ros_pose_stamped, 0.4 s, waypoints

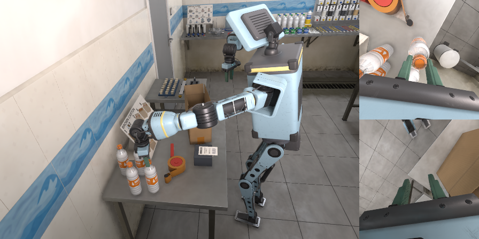R 301 -147 357, -3 1 -100, 31 95 0, 42. L 457 658 224, -6 -2 -100, -53 85 2, 31. Base. Camera -128 1306 1044, 42 -72 -56, -88 -46 -7
right_pose: {position: {x: 0.3005, y: -0.1475, z: 0.3566}, orientation: {x: -0.158, y: -0.987, z: 0.000, w: 0.015}}
right_gripper: {position: 0.0417}
left_pose: {position: {x: 0.4574, y: 0.6577, z: 0.2236}, orientation: {x: 0.274, y: -0.961, z: 0.001, w: 0.031}}
left_gripper: {position: 0.0308}
base: {forward: 0.0000, left: 0.0000, turn_left: 0.000}

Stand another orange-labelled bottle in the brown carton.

right_pose: {position: {x: 0.2997, y: -0.1482, z: 0.3573}, orientation: {x: -0.158, y: -0.987, z: -0.001, w: 0.014}}
left_pose: {position: {x: 0.4588, y: 0.6279, z: 0.3242}, orientation: {x: 0.274, y: -0.961, z: 0.001, w: 0.029}}
left_gripper: {position: 0.0208}
base: {forward: 0.0001, left: -0.0001, turn_left: 0.000}
